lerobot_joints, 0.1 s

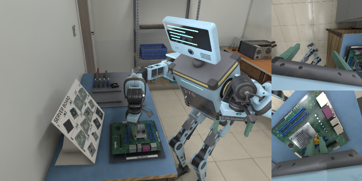R joints 126 -1 -85 53 -90 96 -73, 609 17 97, 0 0 -100, 79 62 0, 16. L joints 152 75 -87 118 113 -114 93, 380 379 225, -1 0 -100, 71 -71 -1, 110. Torso joints 331. Base. Camera 1043 647 751, -50 -72 -48, -82 58 -1
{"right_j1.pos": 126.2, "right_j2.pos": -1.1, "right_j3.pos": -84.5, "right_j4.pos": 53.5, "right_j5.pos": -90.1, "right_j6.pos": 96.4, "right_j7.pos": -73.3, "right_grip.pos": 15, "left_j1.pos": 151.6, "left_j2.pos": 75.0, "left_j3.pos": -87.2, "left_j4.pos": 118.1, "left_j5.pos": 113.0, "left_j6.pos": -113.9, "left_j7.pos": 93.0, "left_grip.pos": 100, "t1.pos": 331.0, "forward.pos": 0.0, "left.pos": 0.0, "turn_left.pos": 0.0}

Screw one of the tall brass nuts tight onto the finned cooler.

{"right_j1.pos": 126.0, "right_j2.pos": -1.2, "right_j3.pos": -84.6, "right_j4.pos": 53.5, "right_j5.pos": -90.3, "right_j6.pos": 96.3, "right_j7.pos": -49.3, "right_grip.pos": 0, "left_j1.pos": 151.6, "left_j2.pos": 75.0, "left_j3.pos": -87.2, "left_j4.pos": 118.0, "left_j5.pos": 113.0, "left_j6.pos": -113.9, "left_j7.pos": 93.0, "left_grip.pos": 100, "t1.pos": 330.9, "forward.pos": 0.0, "left.pos": 0.2, "turn_left.pos": 0.0}
